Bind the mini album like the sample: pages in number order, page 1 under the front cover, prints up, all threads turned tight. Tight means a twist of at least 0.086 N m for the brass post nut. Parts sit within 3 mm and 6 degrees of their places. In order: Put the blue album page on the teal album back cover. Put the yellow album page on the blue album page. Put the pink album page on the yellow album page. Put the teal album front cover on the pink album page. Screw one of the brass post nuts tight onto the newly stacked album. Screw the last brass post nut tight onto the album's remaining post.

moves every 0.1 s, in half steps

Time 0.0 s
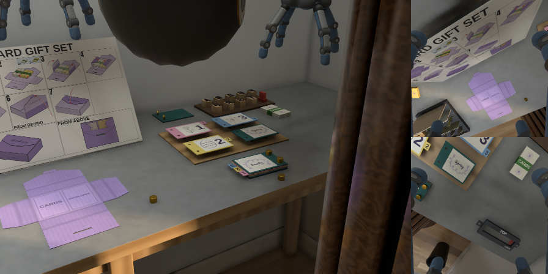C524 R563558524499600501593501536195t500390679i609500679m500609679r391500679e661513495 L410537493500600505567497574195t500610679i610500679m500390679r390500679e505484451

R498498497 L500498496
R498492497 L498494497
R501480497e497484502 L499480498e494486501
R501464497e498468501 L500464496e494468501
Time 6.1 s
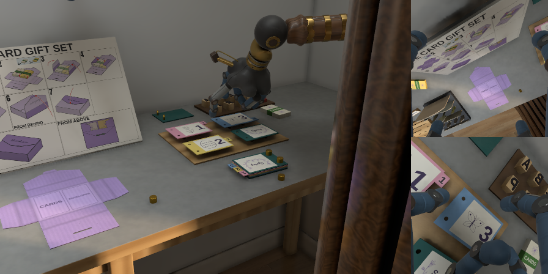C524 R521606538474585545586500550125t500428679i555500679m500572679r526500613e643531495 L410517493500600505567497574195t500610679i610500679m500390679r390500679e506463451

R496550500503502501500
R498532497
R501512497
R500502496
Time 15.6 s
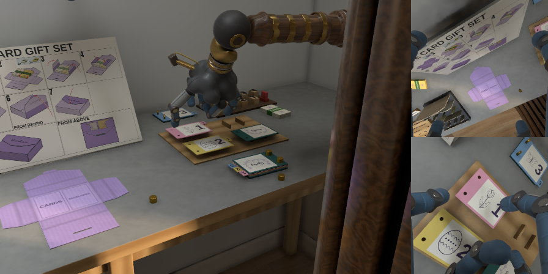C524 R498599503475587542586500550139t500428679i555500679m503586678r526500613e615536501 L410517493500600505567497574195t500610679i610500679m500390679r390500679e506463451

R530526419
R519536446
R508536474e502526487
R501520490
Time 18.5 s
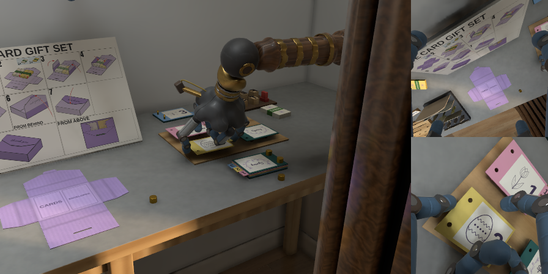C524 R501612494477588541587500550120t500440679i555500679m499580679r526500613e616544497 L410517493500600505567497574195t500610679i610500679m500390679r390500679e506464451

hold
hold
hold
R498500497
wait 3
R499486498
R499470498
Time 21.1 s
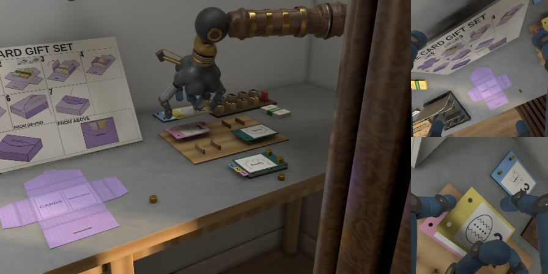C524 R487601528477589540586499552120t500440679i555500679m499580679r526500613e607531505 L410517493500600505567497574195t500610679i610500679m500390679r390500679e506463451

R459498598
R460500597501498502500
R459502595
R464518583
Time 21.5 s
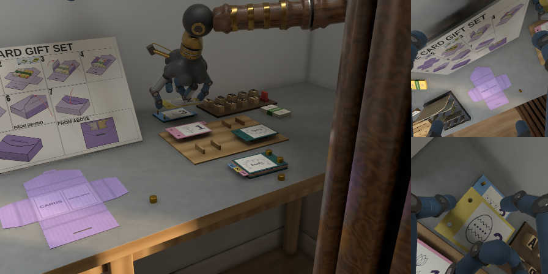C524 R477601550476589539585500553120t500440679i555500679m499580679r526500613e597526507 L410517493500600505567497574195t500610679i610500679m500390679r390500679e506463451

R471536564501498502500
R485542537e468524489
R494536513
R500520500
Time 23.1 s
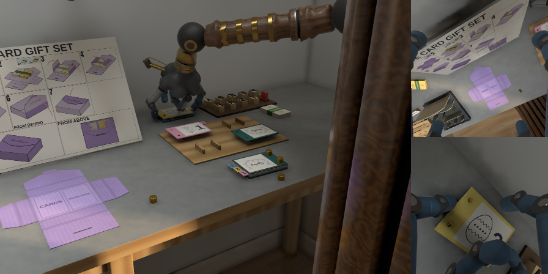C524 R473614560475588540584500554120t500440679i555500679m499580679r526500613e590531504 L410517493500600505567497574195t500610679i610500679m500390679r390500679e506463451

hold
Rt500500501m501500499
hold
R499498498m502499499
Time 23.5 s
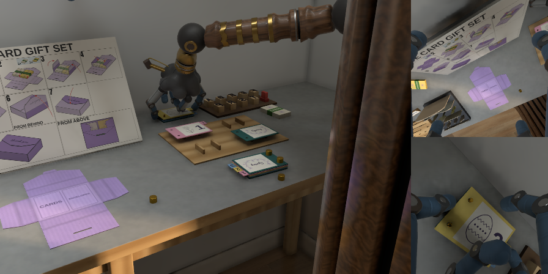C524 R473614560475588540584500554122t500440679i555500679m500581679r526500613e590532504 L410517493500600505567497574195t500610679i610500679m500390679r390500679e506463451

Rt500502499m502497499
Rt500491500m501506500
Rt500482499m500511500
Rt500475499m499512500
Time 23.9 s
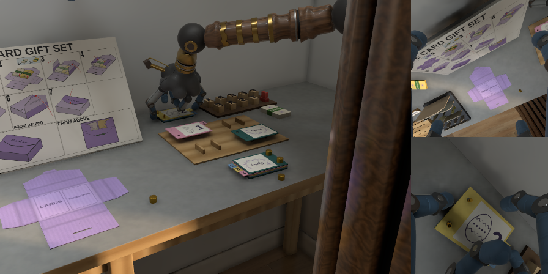C524 R473614560475588540584500554135t500431679i555500679m501586678r526500613e590532504 L410517493500600505567497574195t500610679i610500679m500390679r390500679e506463451

Rt500483499m499506500
Rt500502500m499500500
Rt500512501
Rt500513501
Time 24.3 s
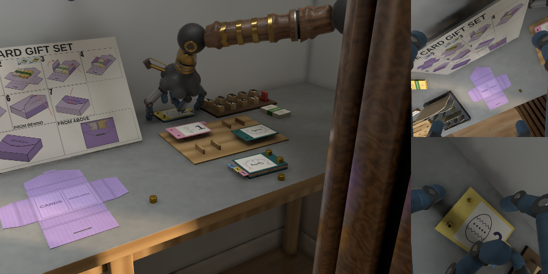C524 R473614560475588540584500554148t500423679i555500679m500591678r526500613e590532504 L410517493500600505567497574195t500610679i610500679m500390679r390500679e506463451

Rt500507500
hold
hold
Rm500499501
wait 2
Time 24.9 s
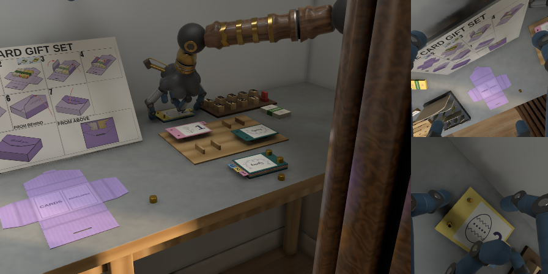C524 R473614560475588540584500554140t500430679i555500679m500590679r526500613e590532504 L410517493500600505567497574195t500610679i610500679m500390679r390500679e506463451

R500480496
R500460493
R504440484
R510434466
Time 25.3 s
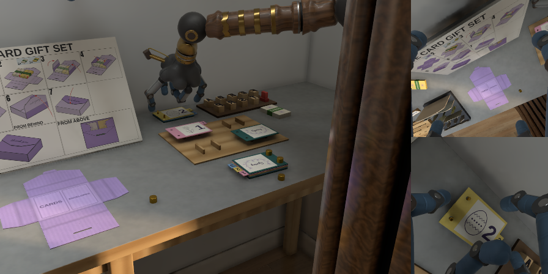C524 R474605558475588540585500553140t500430679i555500679m500590679r526500613e592528506 L409517493500600505567497574195t500610679i610500679m500390679r390500679e506463451

R516450439503502501500
R522474417504502502500
R525490406504502502500
R526496404503502501500e529526490
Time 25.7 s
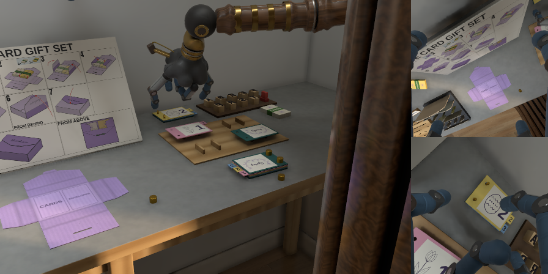C524 R479599541473586543585500552140t500430679i555500679m500590679r526500613e601528506 L410517493500600505567497574195t500610679i610500679m500390679r390500679e506463451

R527500402503502501500
R526502404503504501500
R524516413503504501500
R520528425503502501500
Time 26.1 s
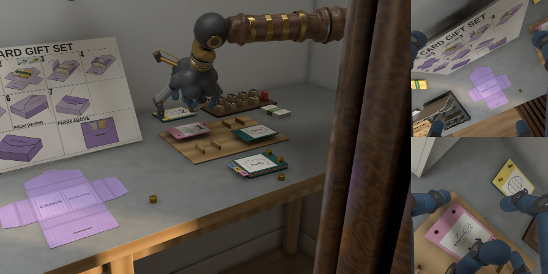C524 R485601522473585546586500550140t500430679i555500679m500590679r526500613e607534503 L410517493500600505567497574195t500610679i610500679m500390679r390500679e506463451

R512534451
R505532478
R500520493
hold
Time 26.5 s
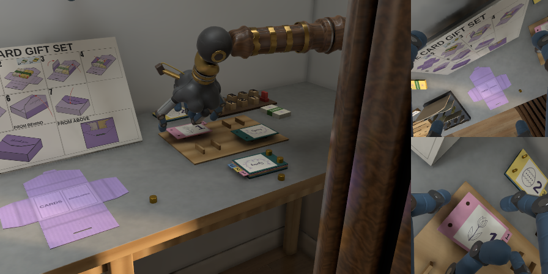C524 R486607518473585546587500550140t500430679i555500679m500590679r526500613e608538501 L410517493500600505567497574195t500610679i610500679m500390679r390500679e506463451

hold
hold
hold
R498510497
R500522496
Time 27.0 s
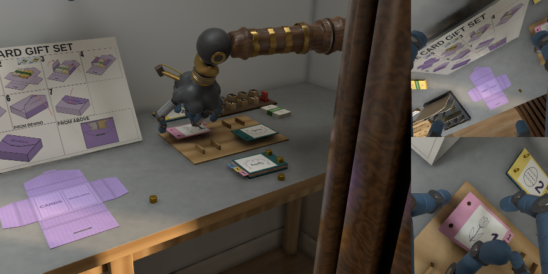C524 R486608517474585546586500550140t500430679i555500679m500590679r526500613e607538501 L410517493500600505567497574195t500610679i610500679m500390679r390500679e506463451

R500524496
R499516498
R500508496
R500502496
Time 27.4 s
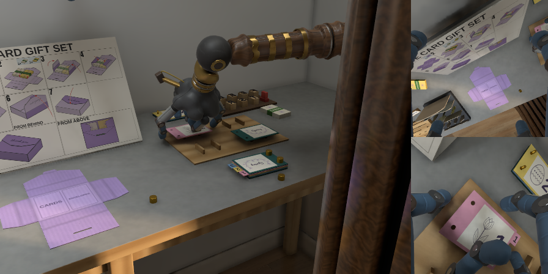C524 R486612517473585546586500550140t500430679i555500679m500590679r526500613e607540500 L410517493500600505567497574195t500610679i610500679m500390679r390500679e506463451

hold
hold
Rt500514500m500488500
Rt500518500m500486501
Rm500487500
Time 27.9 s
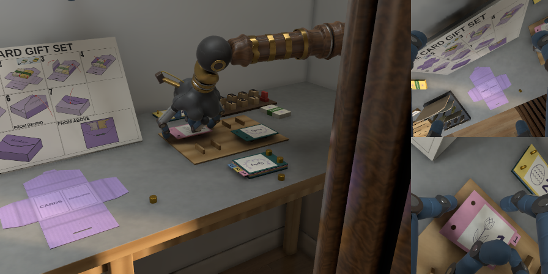C524 R486612517473585546586500550115t500444679i555500679m500579680r526500613e607540500 L410517493500600505567497574195t500610679i610500679m500390679r390500679e506463451

Rm500492500
Rm500495499
Rm500496499
Rm499494499
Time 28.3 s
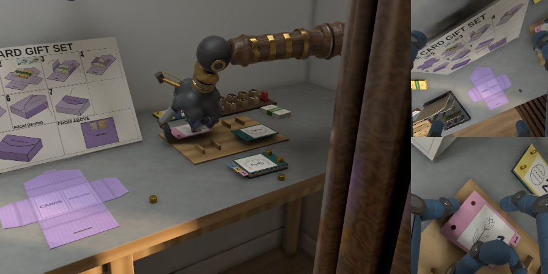C524 R486612517473585546586500550107t500447679i555500679m500574679r526500613e607540500 L410517493500600505567497574195t500610679i610500679m500390679r390500679e506463451

Rt500503499m499493499
Rt500504499m499493499
Rt500505498m500493499
Rt500506498m500493500
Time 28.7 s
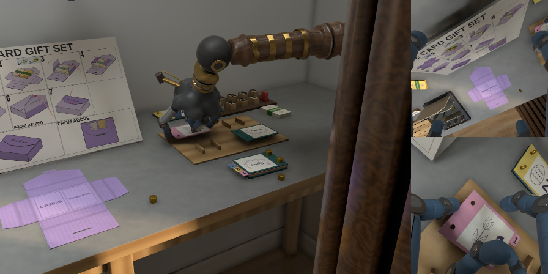C524 R486612517473585546586500550106t500447679i555500679m499572678r526500613e607540500 L410517493500600505567497574195t500610679i610500679m500390679r390500679e506463451

Rt500507498m501493501
R499494498
R499472498
R501450497
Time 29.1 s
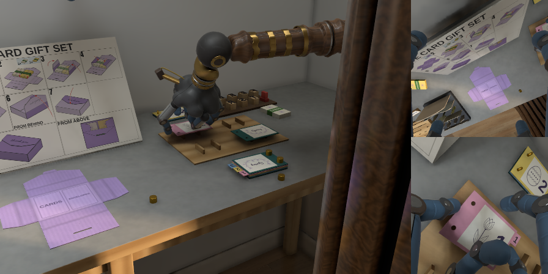C524 R486608517473585546586500550106t500448678i555500679m500573679r526500613e607539501 L410517493500600505567497574195t500610679i610500679m500390679r390500679e506463451

R501444497e498482508
R498448497
R498468497
hold
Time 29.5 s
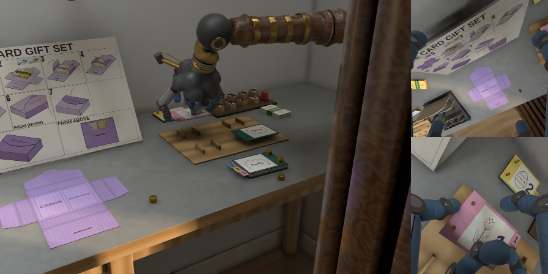C524 R486599517473585546586500550106t500448678i555500679m500573679r526500613e607535503 L410517493500600505567497574195t500610679i610500679m500390679r390500679e506463451

hold
hold
R495500515
R487500536502500499500
R479500557
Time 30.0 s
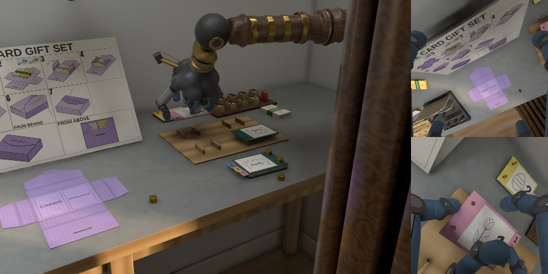C524 R485600521474585546586499550106t500448678i555500679m500573679r526500613e606534503 L410517493500600505567497574195t500610679i610500679m500390679r390500679e506463451

R472502573502498496500
R468502585
R466502591503498498500
R466502591503498498500
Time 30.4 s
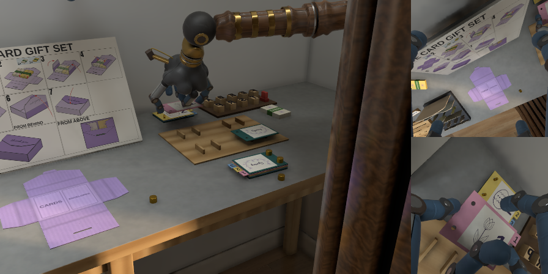C524 R478601540476585547586496551106t500448678i555500679m500573679r526500613e599530505 L409517493500600505567497574195t500610679i610500679m500390679r390500679e506463451

R469506587503498498500
R473518575503498498500e457500498
R480532559
R487538533
